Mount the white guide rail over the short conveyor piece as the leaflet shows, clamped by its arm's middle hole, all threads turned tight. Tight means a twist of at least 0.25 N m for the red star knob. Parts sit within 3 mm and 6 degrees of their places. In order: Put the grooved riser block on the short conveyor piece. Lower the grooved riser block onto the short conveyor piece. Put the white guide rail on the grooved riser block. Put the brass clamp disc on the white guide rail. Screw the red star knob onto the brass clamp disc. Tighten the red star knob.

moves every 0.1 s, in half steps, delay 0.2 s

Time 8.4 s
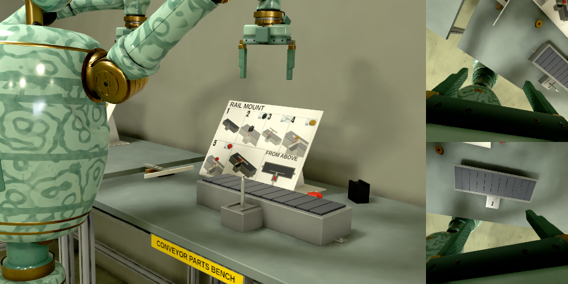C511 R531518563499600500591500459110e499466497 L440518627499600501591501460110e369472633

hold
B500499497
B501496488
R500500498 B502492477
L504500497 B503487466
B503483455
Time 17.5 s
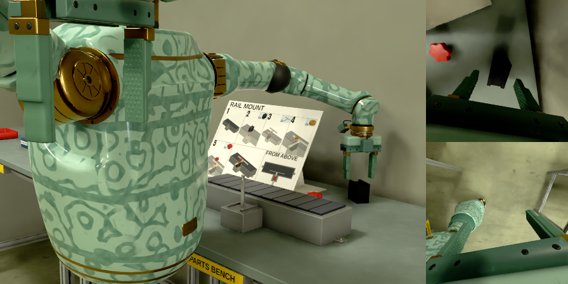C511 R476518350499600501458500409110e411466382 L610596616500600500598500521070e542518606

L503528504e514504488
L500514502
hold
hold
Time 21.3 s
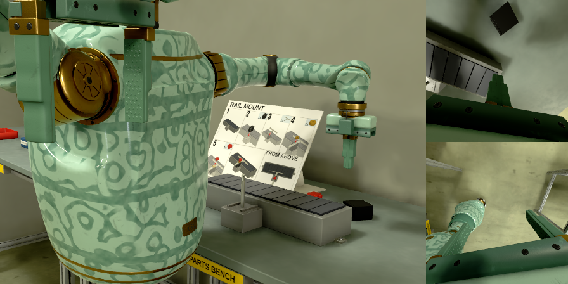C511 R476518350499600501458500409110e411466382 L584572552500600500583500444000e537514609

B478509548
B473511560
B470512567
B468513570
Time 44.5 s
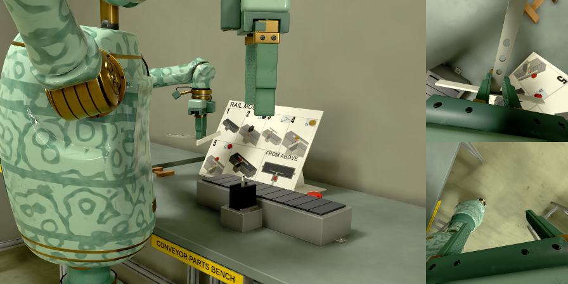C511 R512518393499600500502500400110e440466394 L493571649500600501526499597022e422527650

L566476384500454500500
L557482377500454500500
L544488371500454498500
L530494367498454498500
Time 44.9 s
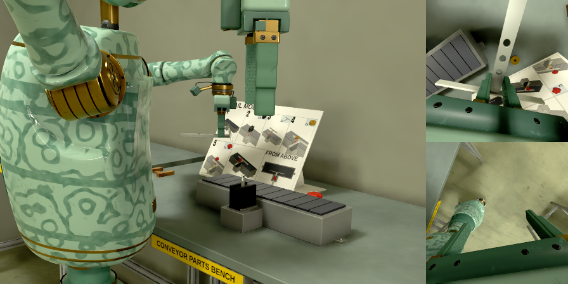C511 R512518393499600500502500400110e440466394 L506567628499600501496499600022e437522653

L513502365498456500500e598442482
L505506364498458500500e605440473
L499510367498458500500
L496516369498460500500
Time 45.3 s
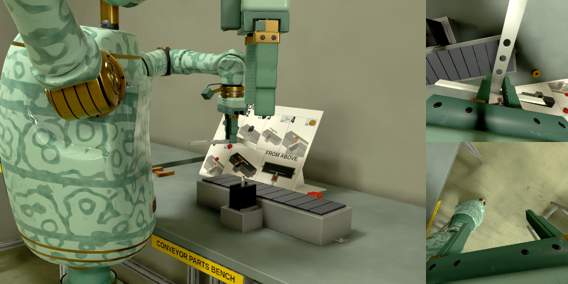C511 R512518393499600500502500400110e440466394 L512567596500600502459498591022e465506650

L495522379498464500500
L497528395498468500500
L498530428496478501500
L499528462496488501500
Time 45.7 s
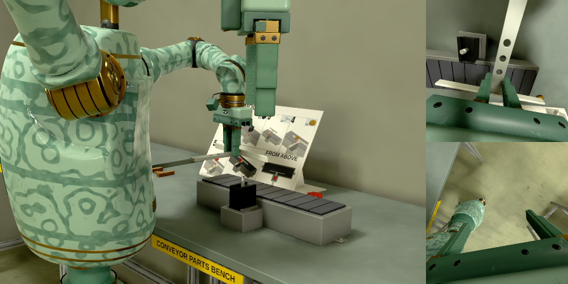C511 R512518393499600500502500400110e440466394 L511572571500600502435498576021e489502637

L498516486
L499506496
L500500498500500498500
hold
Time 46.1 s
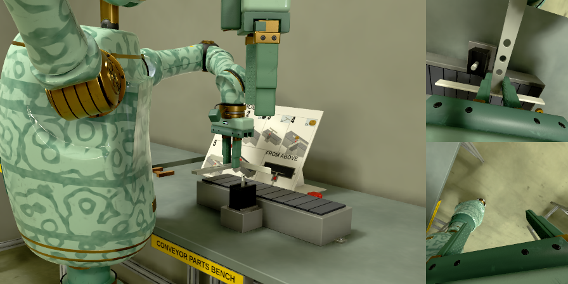C511 R512518393499600500502500400110e440466394 L511576566499600501432499573021e493504634

hold
hold
L514498498
L532500496
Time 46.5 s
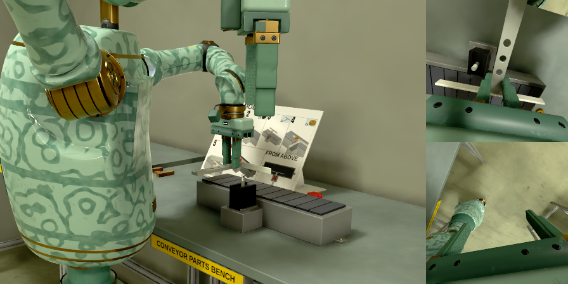C511 R512518393499600500502500400110e440466393 L511576566500600501431500573021e494504634

L550502493
L559502492e523494477
L553502492e520496481
L540500494e512498488
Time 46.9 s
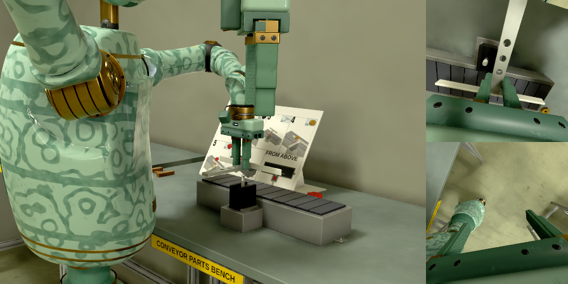C511 R512518393499600500502500400110e440467394 L521577564500600501432499573021e497504630

L519504493e510500488
L503510494
L497510496
L500504500
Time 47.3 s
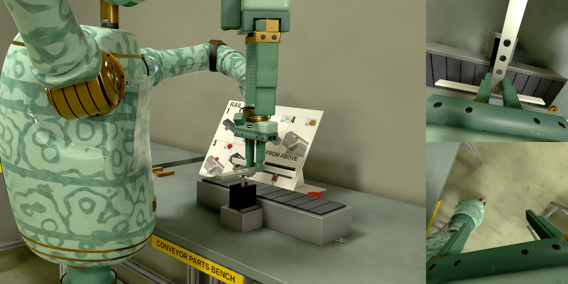C511 R512518393499600500502500400110e440466393 L526578563500600501432500573022e500504627

L498504500
L498504500
hold
hold
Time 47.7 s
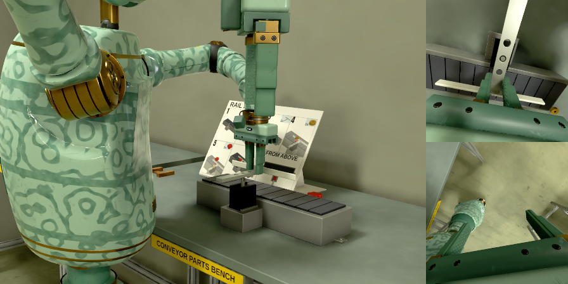C511 R512518393499600500502500400110e440466393 L526579563500600501432500573021e500505627

L500508500
L500518500
L502522500
L502518500
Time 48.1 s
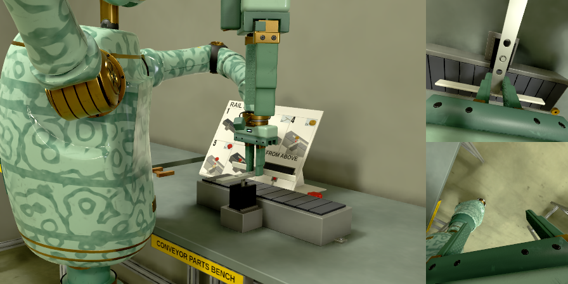C511 R512518393499600500502500400110e440466393 L526582563500600501432500573021e500506627

L498512502
L496506503
L500502498
L503500495
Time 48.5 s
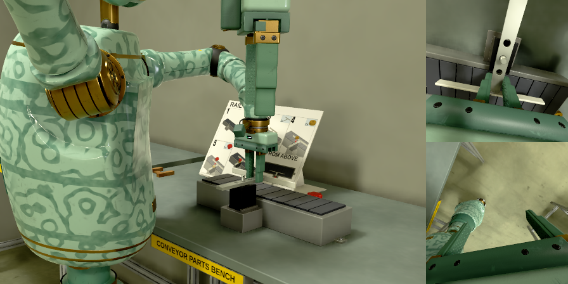C511 R512518393499600500502500400110e440466394 L526585563500600501432500573021e501508627

L500500500
L497500505
L496504503
L500506498
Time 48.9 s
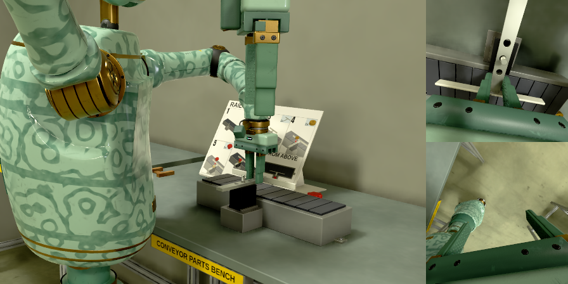C511 R512518393499600500502500400110e440466393 L526585563500600501432500573021e501508627

hold
hold
hold
L500500500500500500537
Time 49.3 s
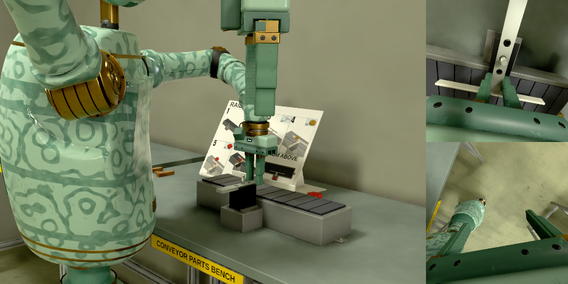C511 R512518393499600500502500400110e440466393 L526586563500600501432500573021e501509627

hold
hold
hold
L498490500
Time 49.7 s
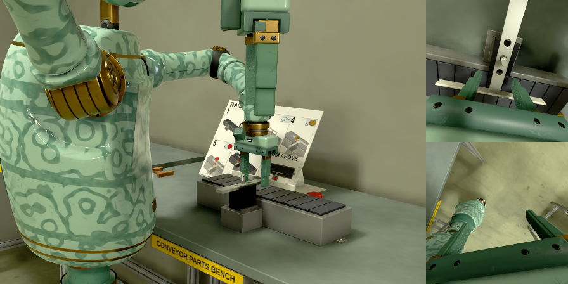C511 R512518393499600500502500400110e440466393 L526586563500600501432500573058e501509627

L498472500
L498446502
L497418506500504500500
L491418534500520500500
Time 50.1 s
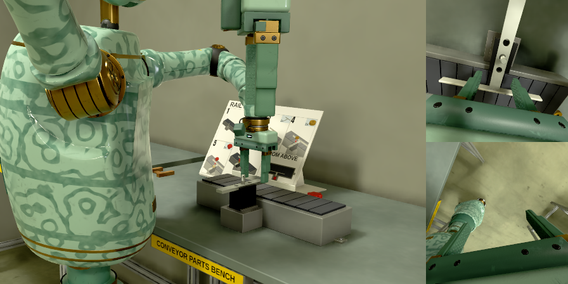C511 R512518393499600500502500400110e440466393 L526580563500600501432500573058e500506628

L478442576500544500500
L469476611500560502500
L465500628500570502500
L466516632500572502500
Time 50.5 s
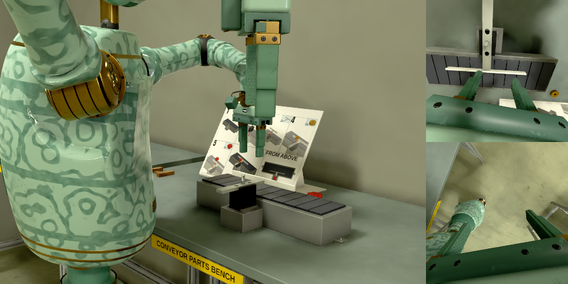C511 R512518393499600501502501400110e440466393 L522568577501600500455500589058e486500639

L465528628500574500500
L465536626502572500500
L465546626502572500500
L467556624502568500500
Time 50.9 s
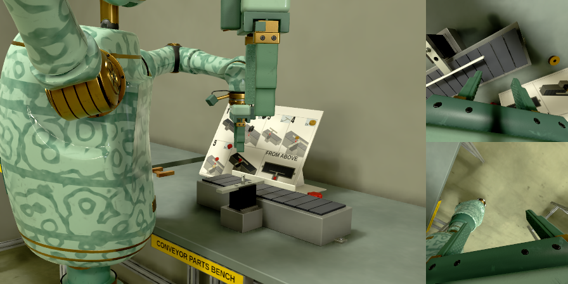C511 R512518393499600501502501400110e440466393 L516573605500600499507501600058e460510651

L468566620504564499500
L469572611504560499500
L470576605502558500500
L473578597502554500500
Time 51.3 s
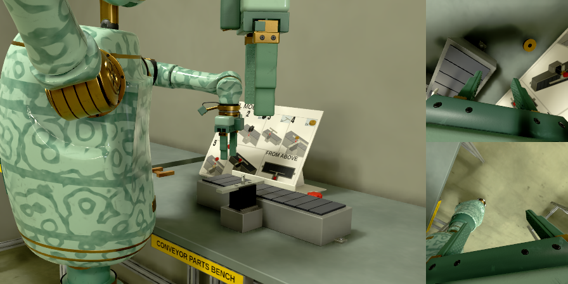C511 R512518393499600501502501400110e440466393 L510584627500600499548501588058e445518654

L478578586504546499500
L483570565504536499500e503490504
L489554538502522500500
L495534519
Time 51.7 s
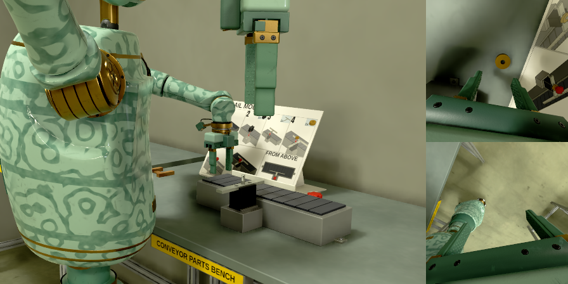C511 R512518393499600500502500400110e440466393 L505602647500600499578500562058e437521653

L499512508
hold
hold
hold
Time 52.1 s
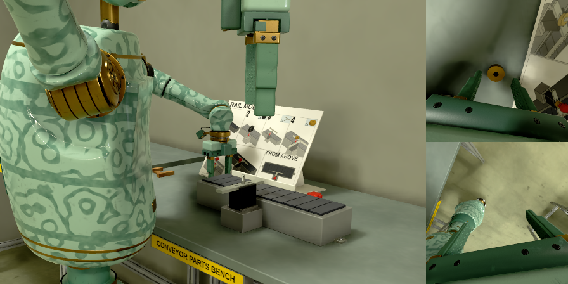C511 R512518393499600500502500400110e440466394 L504606650500600500581500559058e439520653

L498510500
L496522501
L494524501
L496522503
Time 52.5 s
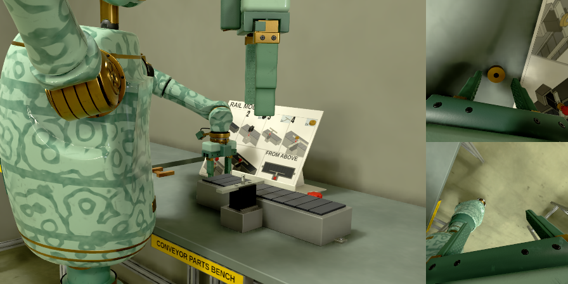C511 R512518393499600500502500400110e440466394 L504608650500600500581500559058e439520653

hold
L498504500
hold
hold
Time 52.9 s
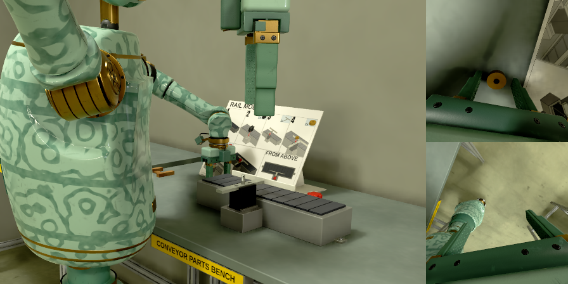C511 R512518393499600500502500400110e440466394 L503612650500600500580500559058e441520653

L500498500500502500460
L500498500500502500460
L500500500500500500460
L500500500500500500465
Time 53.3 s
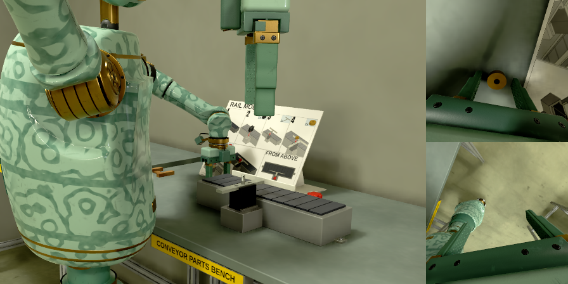C511 R512518393499600500502500400110e440466394 L503612650500600500581500559044e441520653

L500498500
L500484500
L502464498
L506436485500502500500
L514416468500504500500
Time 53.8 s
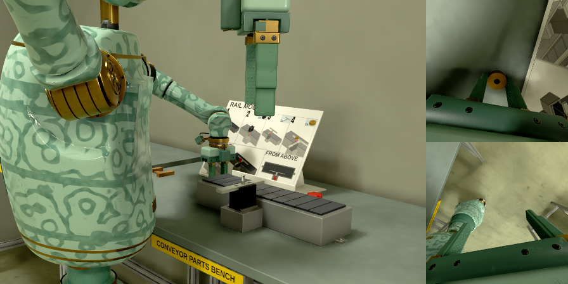C511 R512518393499600500502500400110e440466394 L503610650500600500581500559035e439520653

L528416442500508500500
L541424416500510502500
L545430403500512502500
L544434397498514500500
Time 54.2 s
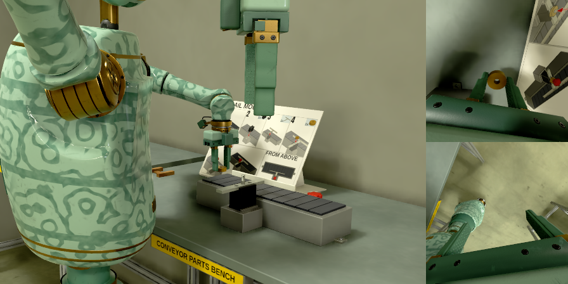C511 R512518393499600500502500400110e440466394 L508593641501600500583499555035e440519653

L540438393498516500500
L535442390500516500500
L530446385500514500500
L524454382500514500500
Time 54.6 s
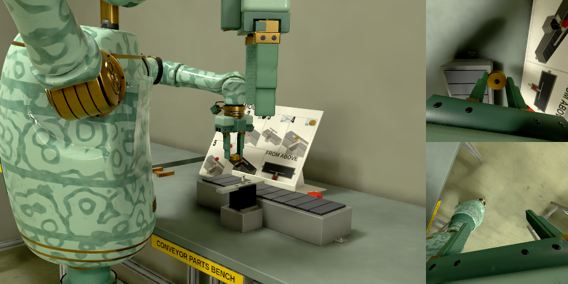C511 R512518393499600500502500400110e440466394 L516581622500600500588500548035e451516653

L513464377498516500500e595472469
L503474376498516500500
L491486376500516500500
L483498377500516500500
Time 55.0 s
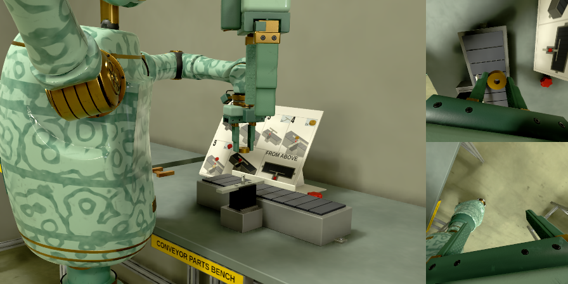C511 R512518393499600500502500400110e440466394 L521571593500600501593499536035e476509646

L480510386498514500500
L482520402498512500500
L489526433498508500500
L493526465
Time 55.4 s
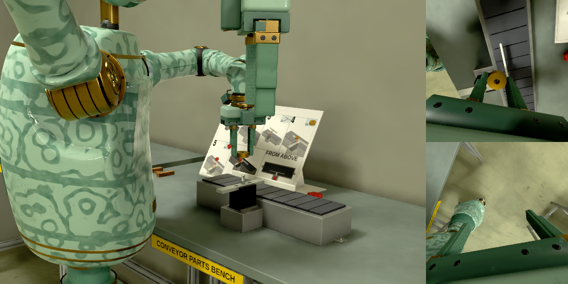C511 R512518393499600500502500400110e440466394 L517571568500600502597499526035e495509634

L496518486498502500500
hold
hold
hold
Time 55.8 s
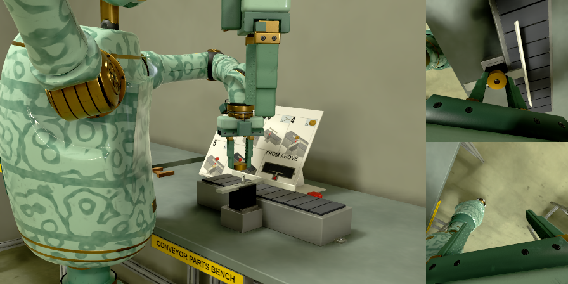C511 R512518393499600500502500400110e440466394 L516575561500600501597500523035e498511630

L505502489
L509504481
L511506476
L509506477498500500500
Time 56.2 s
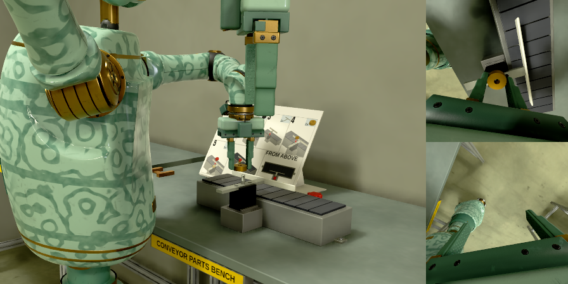C511 R512518393499600500502500400110e440466394 L517576559500600501597500523035e499511629

L506508487
L502510498
L498510502
L498506500
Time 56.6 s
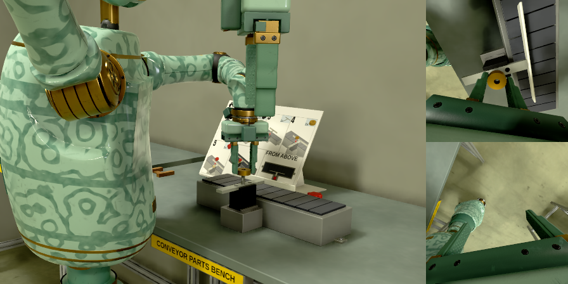C511 R512518393499600500502500400110e440466394 L518578556500600500597500523035e502512626

hold
L500500500
hold
hold
L498510500
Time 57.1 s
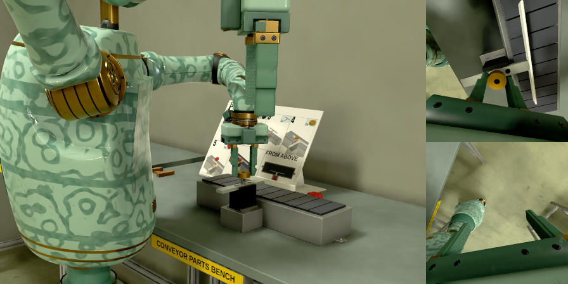C511 R512518393499600500502500400110e440466394 L518579556500600500597500523035e502513626

L500522500
L500524500
L500518500
L498510500
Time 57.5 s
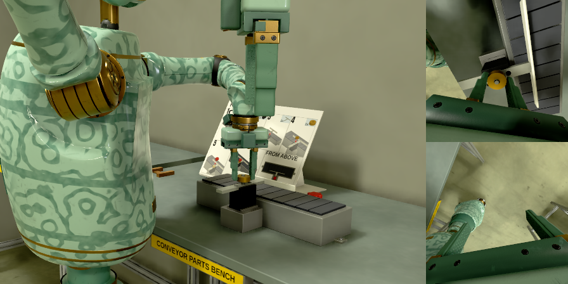C511 R512518393499600500502500400110e440466394 L518582556500600500597500523035e503515626

hold
hold
L500498500
hold
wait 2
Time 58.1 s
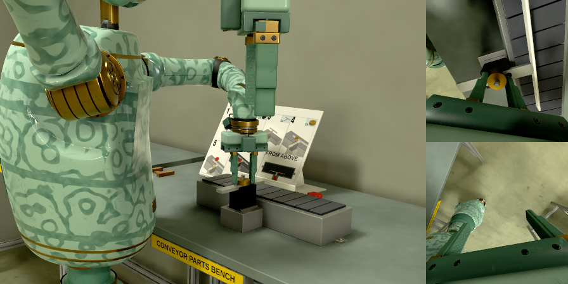C511 R512518393499600500502500400110e440467394 L518584556500600500597500523035e503516626

L500500500500500500531
hold
hold
hold
L498492500
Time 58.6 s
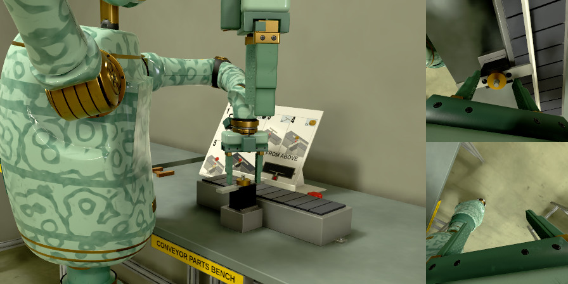C511 R512518393499600500502500400110e440466394 L519584556500600500597500523066e503516625

L496478501
L501458504
L507432509500502500500
L524430525500504500500
